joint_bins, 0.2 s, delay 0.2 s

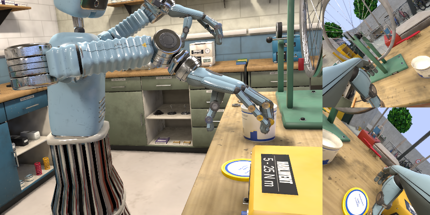R joints -14 93 23 111 61 -56 43, 498 -481 115, -4 -6 -100, 96 -28 -2, 104, tips 16 29 126, 25 149 127, 6 149 127, -11 150 122, -28 152 106. L joints 120 45 -68 113 74 -97 92, 492 -47 299, 0 0 -100, -100 0 0, 108, tips 16 -23 126, 25 -155 127, 6 -155 127, -11 -156 122, -28 -156 103. Torso joints 349. Camera 321 -1152 331, 1 97 -23, 100 -3 -9

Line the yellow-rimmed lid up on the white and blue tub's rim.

142 121 109 128 115 128 135 245 128 128 128 128 128 128 128 128 128 128 128 128 128 128 128 128 128 128 128 128 128 128 255 128 128 128 128 128 128 128 128 128 128 128 128 128 128 128 128
